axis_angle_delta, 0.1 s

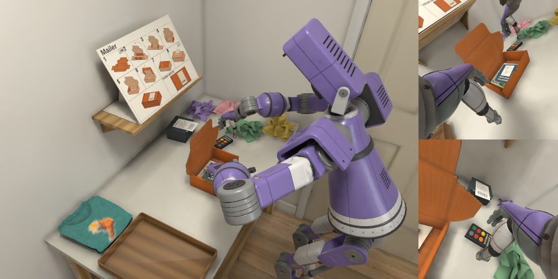R 570 -108 891, 0 0 -100, 99 -15 0, 74, tips 15 2 125, 21 91 126, 4 91 125, -13 92 122. L 395 218 917, 10 -6 -99, -90 41 -12, 84, tips 15 4 125, 21 -95 126, 4 -96 125, -12 -96 122. Base. Camera -99 953 1875, 46 -62 -64, -80 -60 1

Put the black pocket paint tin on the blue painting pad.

right position: 1.1 -0.4 -2.2; rotation: 0.08 -0.43 -0.90 0.3; thumb: 0.0 0.1 0.0; index: 0.0 0.0 0.0; middle: 0.0 0.0 0.0; ring: 0.0 -0.1 0.0
left position: 1.8 3.0 0.2; rotation: 0.09 0.07 0.99 9.1; gripper: 6.9; thumb: 0.0 -0.6 0.0; index: 0.0 1.1 0.0; middle: 0.0 1.2 0.0; ring: 0.0 1.1 0.0
base: 0.0 0.0 0.0
